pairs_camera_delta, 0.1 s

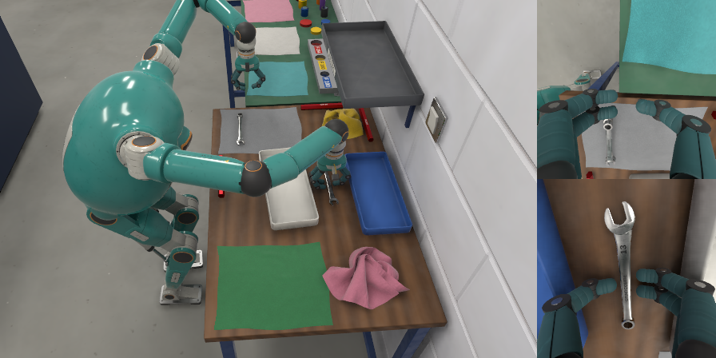R 198 22 1394, 2 68 74, -100 8 -5, 23, tips 0 -21 130, 12 20 131, -12 20 130. L -78 -354 1652, 1 67 74, 100 -5 3, 22, tips 0 20 130, 12 -19 131, -12 -19 131. Base. Camera 1045, -1 -68 -74

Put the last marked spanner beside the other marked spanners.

R: position x=+0 y=+2 z=+2 rotation rx=+0.0 ry=-0.1 rz=+0.1 grip=+1 thumb thumb_x=+0 thumb_y=+0 thumb_z=+0 index index_x=+0 index_y=+0 index_z=+0 middle middle_x=+0 middle_y=+0 middle_z=+0 | L: position x=+0 y=+0 z=+0 rotation rx=+0.1 ry=+0.0 rz=+0.0 thumb thumb_x=+0 thumb_y=+0 thumb_z=+0 index index_x=+0 index_y=+0 index_z=+0 middle middle_x=+0 middle_y=+0 middle_z=+0 | base forward=+0 left=+0 turn_left=+0.0
